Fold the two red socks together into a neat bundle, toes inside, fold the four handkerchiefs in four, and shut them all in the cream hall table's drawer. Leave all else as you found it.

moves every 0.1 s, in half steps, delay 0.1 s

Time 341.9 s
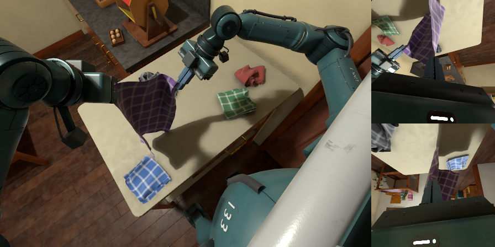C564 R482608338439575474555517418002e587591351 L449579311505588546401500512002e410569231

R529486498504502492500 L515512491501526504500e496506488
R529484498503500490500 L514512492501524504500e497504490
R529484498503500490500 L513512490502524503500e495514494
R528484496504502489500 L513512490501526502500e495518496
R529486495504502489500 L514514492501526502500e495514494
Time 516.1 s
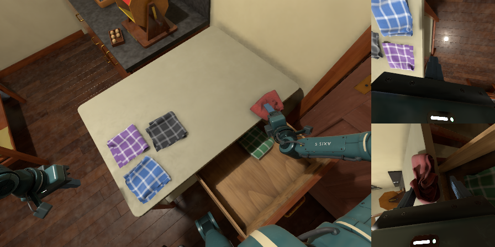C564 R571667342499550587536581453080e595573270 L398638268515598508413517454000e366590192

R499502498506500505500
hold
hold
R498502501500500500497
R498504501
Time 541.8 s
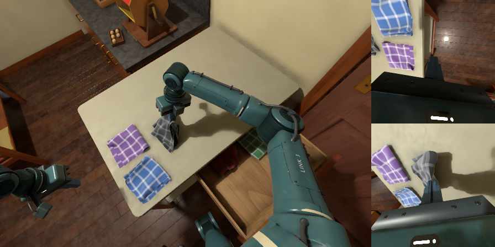C564 R471645328478597488584525548002e547601297 L398638268515598508413517454000e366590192

R506460501498502501500
R504462499500504503500
R502474499
R500492500
hold
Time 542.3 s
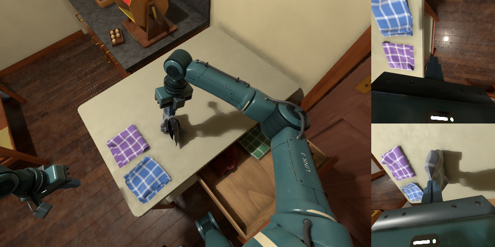C564 R472635328475596487584528546002e548598297 L398638268515598508413517454000e366590192

hold
hold
hold
hold
hold
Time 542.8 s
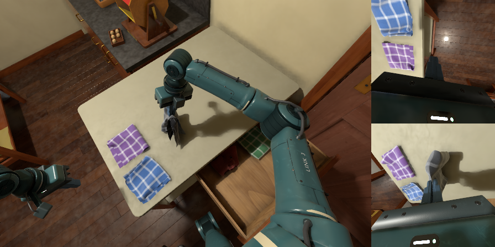C564 R472635328475596487584528546002e548598298 L398638268515598508413517454000e366590192

hold
hold
hold
hold
R526492505500516500500
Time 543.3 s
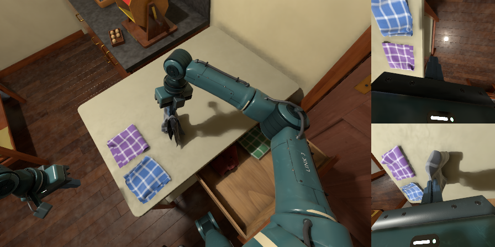C564 R472635328475596487584528546002e548598298 L398638268515598508413517454000e366590192

R555486508500530500500
R566482510500536500500
R566482510500538500500
R561488506500538500500
R557496501499536498500
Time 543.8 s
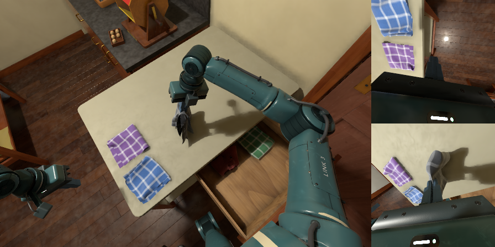C564 R485631330473596494593528523002e561596294 L399638268515598508413517454000e366590192

R556498500499536498500
R554498501500536500500
R556498500500536500500
R556500500500538500500
R556500500498538501500
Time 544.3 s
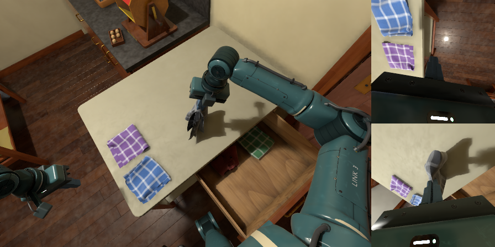C564 R500631331473596503596528490002e576590287 L398639268516598508413517454000e366590192

R556498500497536500500
R556498500499536498500
R554500498500536500500
R555500495500536500500
R555500495500536500500
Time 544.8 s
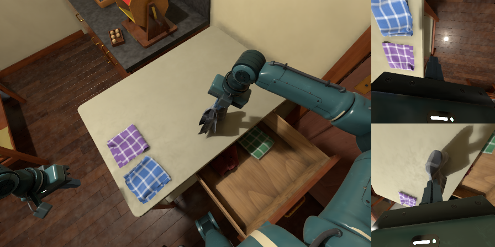C564 R515630331475596512586528458002e588580278 L398639268516598508413517453000e366590192

R554500494500538500500
R555502493500538500500
R555502493499536498500
R554502491499536498500
R554502491500536500500e516460465
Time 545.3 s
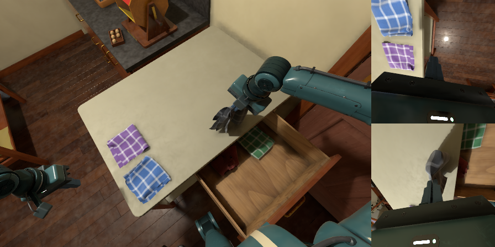C564 R530631329481596520567528431002e595566269 L398638268515598508413517454000e366590192

R554500491500536500500
R554500491500538500500
R553502489499538498500
R554502491499536498500
R557502491500536500500
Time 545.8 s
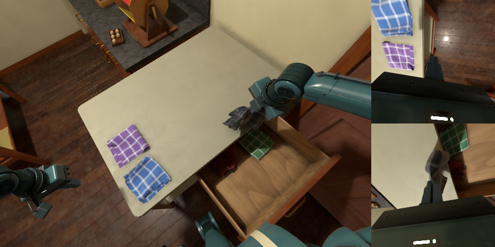C564 R544631327489596525539528412002e599556260 L398639268515598508413517454000e366590192

R555502490500536500500
R553502489500536500500
R553502489500538500500
R554502488499538498500
R552506485500536497500
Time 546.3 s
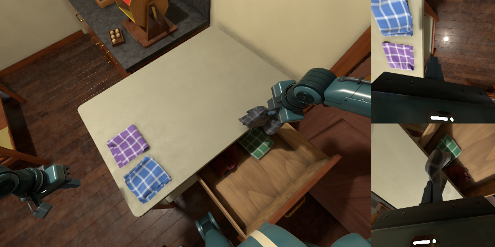C564 R559632324498596528506528404002e599548253 L398639268515598508413517454000e366590192

R548514478499536496500
R544518471499536496500
R542522470498536494500
R543524467498536494500
R541524465498538494500
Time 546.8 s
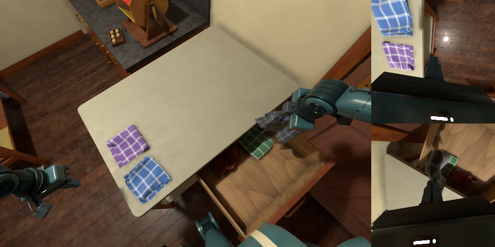C564 R572635318510596526474527407002e599543249 L398638268515598508413517454000e366590192

R541522465498538494500
R541522465496536495500
R541522465496536495500
R539524469498536494500
R537538476499532496500
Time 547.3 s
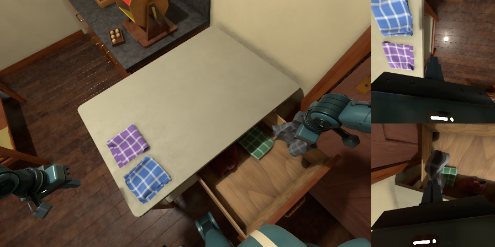C564 R584642309522596517445527421002e598541249 L398638268515598508413517454000e366590192

R533556484500526497500
R531568494502520496500
R527572499502518496500e508548529
R526574500500516497500e506552531
R520576500502512499500
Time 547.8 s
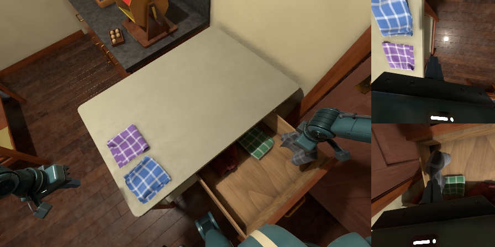C564 R593657305530595512429530436002e599548255 L398639268515598508413517454000e366590192

R512578499502506499500
R503574500
R500546500
hold
hold
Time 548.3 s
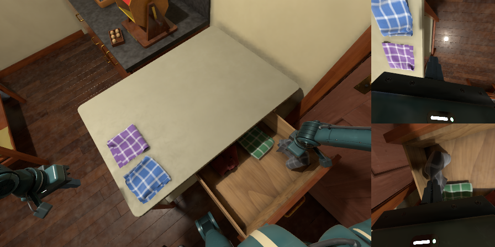C564 R596675305531595511426531440002e598561263 L398639269515598508413517453000e366590192

hold
R500500500
hold
hold
hold
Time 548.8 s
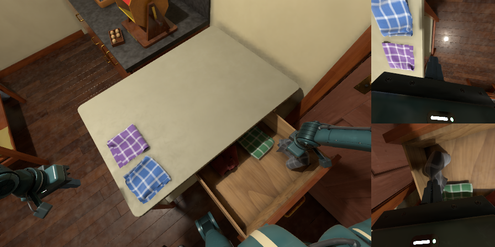C564 R596675305531594511426531440002e598561263 L398639268515598508413517453000e366590192

hold
hold
hold
hold
R497514500502500499500
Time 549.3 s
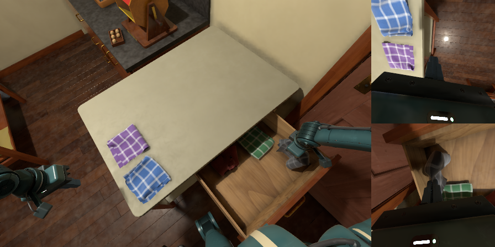C564 R596675305531594511426531440002e598561263 L398639268515598508413517454000e366590192

R495528496
R488528491502500499500
R482522486503500498500
R476518483
R475516481500500497500
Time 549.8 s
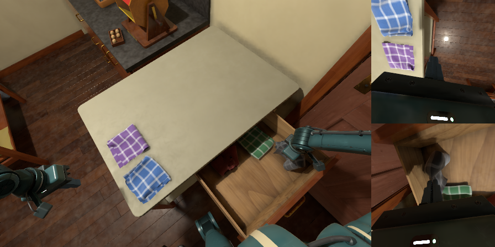C564 R593681304532594512427533441002e597565266 L399638268515598508413517454000e366590192

R475514481502500496500
R474514480
R475514481503500498500
R475514481502500496500
R474514482502500496500
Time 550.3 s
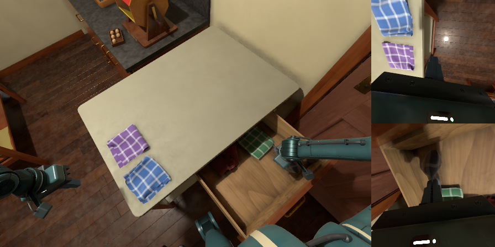C564 R586685298535593514428536441002e596569268 L398639268515598508413517454000e366590192

R475514481
R475514481500500497500
R475514481500500497500
R475516481502500496500
R479516483501500494500
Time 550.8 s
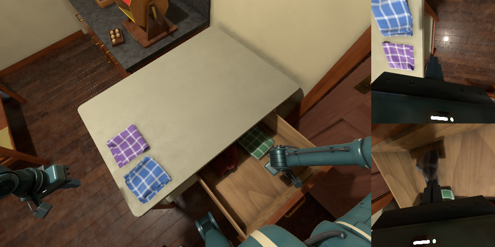C564 R579689293537592515429539441002e595574270 L398638268515598508413517454000e366590192

R486510488
hold
hold
hold
hold
R494508495502500499500
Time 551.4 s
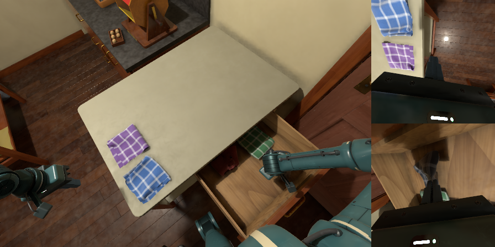C564 R577691291540591516430541441002e594578272 L398639268515598508413517454000e366590192

R486516488502500496500
R482520484501498494500
R482520486501498494500
R482522486502500496500
R482522484502500496500
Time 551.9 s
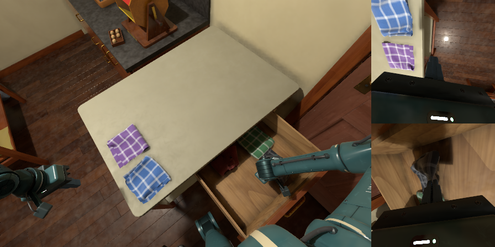C564 R573695288542589517432544441002e592584273 L398639268515598508413517453000e366590192

R482520484501500494500
R482520486499500493500
R482520486499498493500
R482520486502498493500
R482520486502500493500
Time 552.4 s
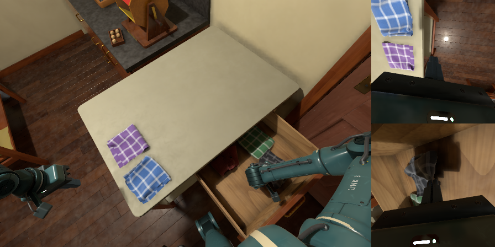C564 R568701284547586518435547441002e588593275 L398639268515598508413517453000e366590192

R481518485501500494500
R481518485501500494500
R481516485501498494500
R478514484501498494500
R476510483e479524506
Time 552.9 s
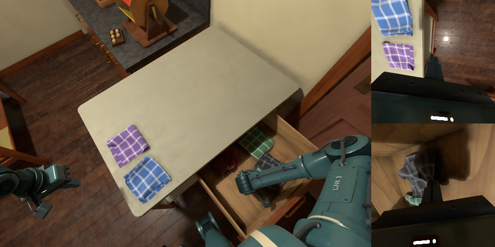C564 R563706280552583519438552441002e582603276 L398639268515598508413517454000e366590192

R475506481502500499500
R474502482
R472500481
R475500481
R487500490
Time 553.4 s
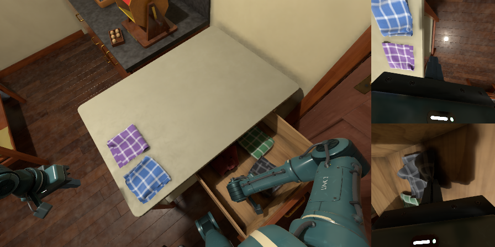C564 R556707275553582520439553441002e578608277 L398638268515598508413517454000e366590192

R495502496
hold
hold
R500496500500500500508
R500494500500500500516
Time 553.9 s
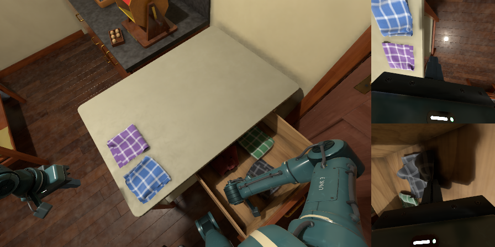C564 R554707274553582520439553441002e577610277 L398639268515598508413517454000e366590192

R500494500
R499494498
hold
R499498498
hold
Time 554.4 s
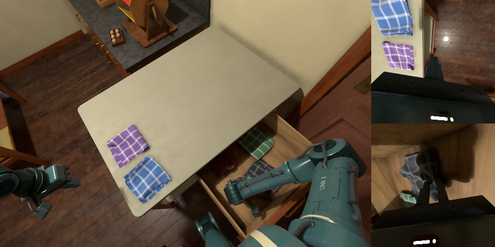C564 R554706273553582520439553441018e578609277 L398639268515598508413517454000e366590192

hold
R488500491495502504500
R474500482492502509500
R466496479489504516500
R467490477488504520500
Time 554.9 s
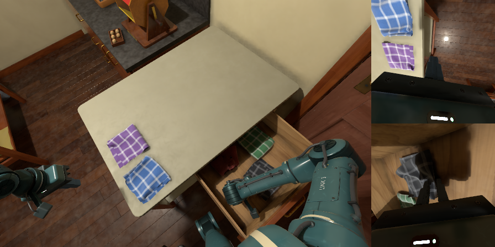C564 R550706271549585516436548440018e577609277 L398639268515598508413517453000e366590192

R477478490489504519500
R486468501495504516500
R491464507498502517500
R491464507497502515503
R491462512498502514500
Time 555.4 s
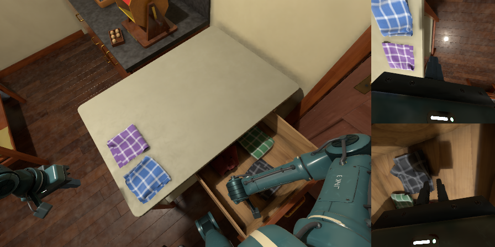C564 R546698269535593509428533439018e583601277 L398639268515598508413517454000e366590192

R492460516499502516500
R494458518499500516500
R495458519501500514505
R495460519501502514500
R494462518501502514500
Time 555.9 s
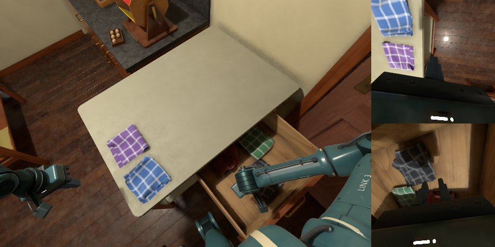C564 R543687274521597508423522440026e589588275 L398639268515598508413517454000e366590192

R496476511500500510500
hold
hold
hold
R523508507493500501503
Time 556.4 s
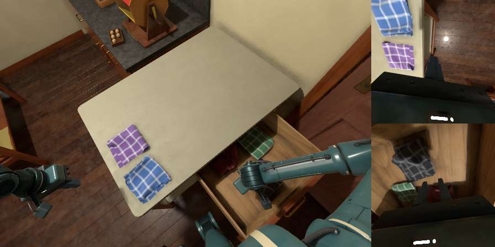C564 R543683276516598508422518440026e592581273 L398639268515598508413517454000e366590192

R548518516487502500505
R557522521486502501500
R556520520486500501500
R557520521486500501500
R556520520486500501504
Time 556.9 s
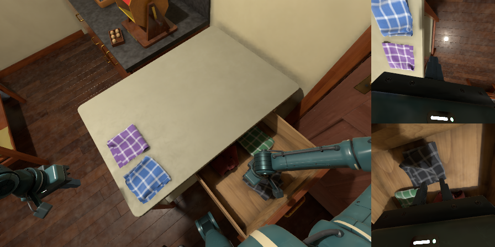C564 R555687280515599497421510439031e594577271 L398638268515598508413517454000e366590192

R556522520487502500500
R556524520487502500500
R553528517488502501500
R553530517490500500503
R553530517490500500500
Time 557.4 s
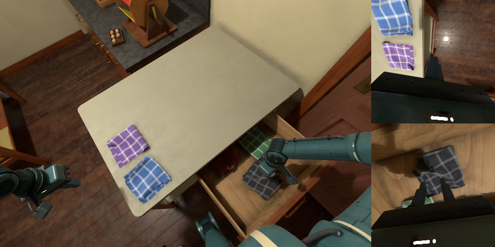C564 R570694286514598485420502440038e594576271 L398639268515598508413517454000e366590192

R552530518490502500500
R552530518490502500500
R548528516493500501500
R530516509496500501500
R511506501499500498503
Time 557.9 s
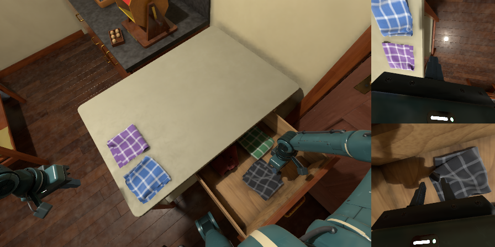C564 R584702290514596476420497440038e592582273 L398639268515598508413517454000e366590192

hold
R500500500500500500500
hold
hold
hold
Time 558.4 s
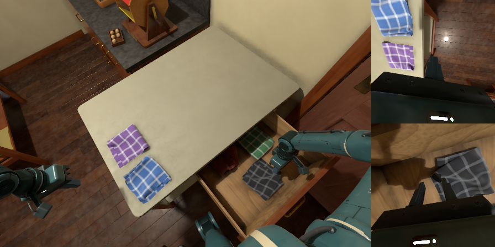C564 R584702290514596476420497441041e592583273 L398639268515598508413517453000e366590192

R510524497499500496500
R518546494497498492500
R512536493
R505512496499500498500
hold
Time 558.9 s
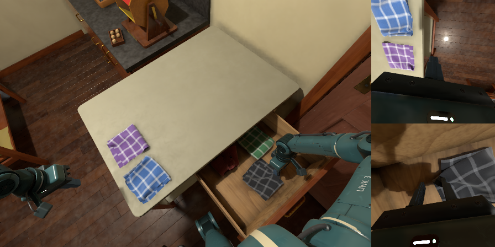C564 R587709290517595474420498440041e590589274 L399639269515598508413517454000e366590192

R500500500
hold
R500504500
R500506500
R500508500
R500508500
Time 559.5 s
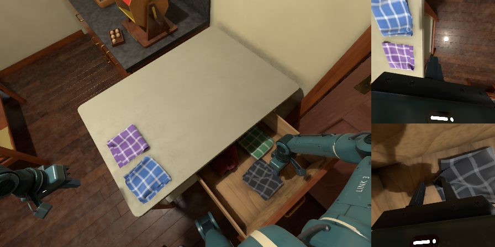C564 R587710289517595474420498440041e590589274 L398639268515598508413517454000e366590192

R500508500
R500510500
R500500500
hold
hold
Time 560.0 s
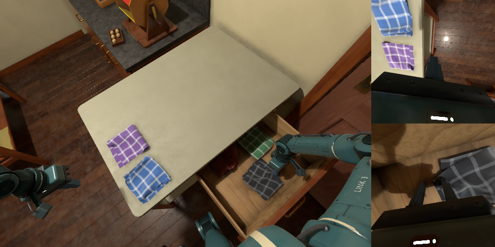C564 R587710289517595474420498440041e589590274 L398639268515598508413517454000e366590192

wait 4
R500502500
hold
R500504500
R500504500500500500497
R499504498
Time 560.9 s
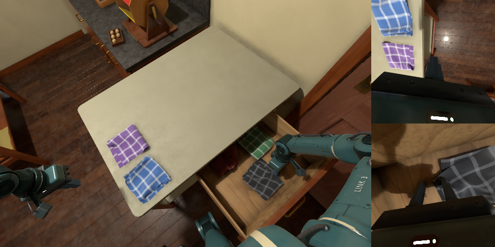C564 R587710290517595474420498440041e589590274 L398638268515598508413517454000e366590192

R498504497
R496504495502500499497
R495504496
R495504496500500500497
R495504496
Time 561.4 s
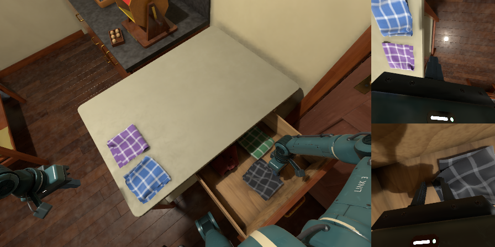C564 R586710289517595475420499440032e590590274 L398639268515598508413517454000e366590192

R496504495500500500497
R496504495
R496504495500500500497
R495504496
R495504496499500498497
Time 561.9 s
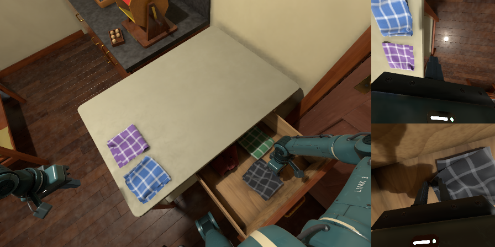C564 R585710288517595475420498440026e590590274 L398639268515598508413517454000e366590192

R494504495
R495504496500500500497
R494504495
R496504495500500500497
R496504495
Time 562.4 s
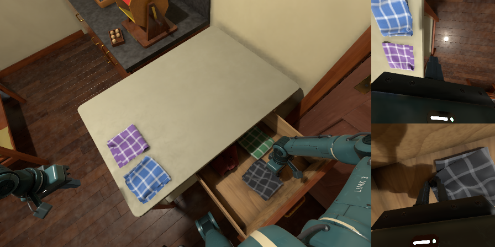C564 R584710287517595474420499441017e590590274 L398638268515598508413517454000e366590192

R498504497500500500497
hold
R500504500500500500497
hold
R502504499500500500497
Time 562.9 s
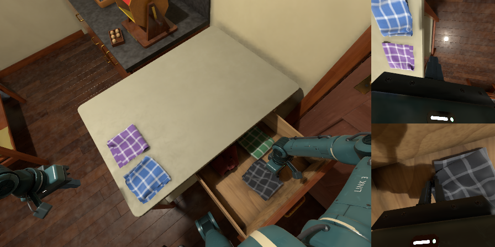C564 R583710287517595474420498441011e590590274 L398639268515598508413517454000e366590192

hold
R502504499500500500497
hold
R500504500
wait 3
R500494497496500501500
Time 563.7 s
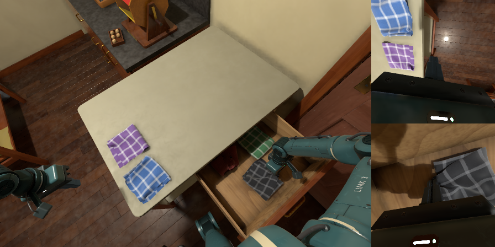C564 R583710287517595474420498441002e590590274 L398639268515598508413517454000e366590192

R499484496490502503500
R498476494488504504500
R498474491487504503500
R497476487485504504500
R496478485485504504500
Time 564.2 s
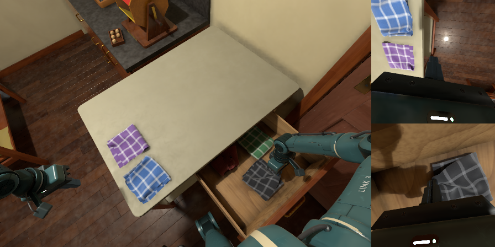C564 R583706285515593466418492443002e590588274 L398638268515598508413517454000e366590192

R496480482482506504500
R498484481482506504500
R500490480481506502500
R500496477481506502500
R501502479480508503500
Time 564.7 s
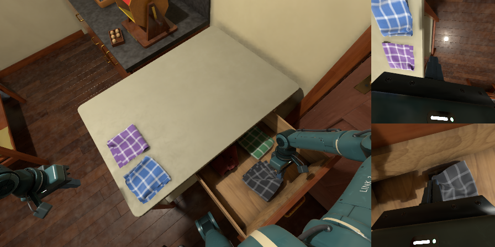C564 R582701281510587451416481449002e590588274 L398638268515598508413517454000e366590192

R502506480480508503500
R505510484482508504500
R503512485484508505500
R503508490490506503500
hold
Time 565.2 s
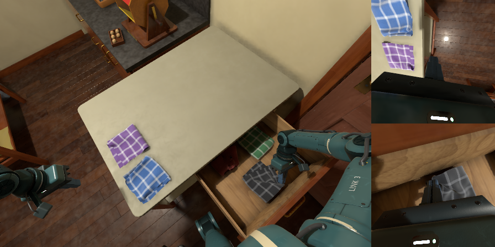C564 R583703276503577436414470460002e587595275 L398638268515598508413517454000e366590192

hold
hold
R499506506505500504500
R497514510511500507500
R496516508513500510500
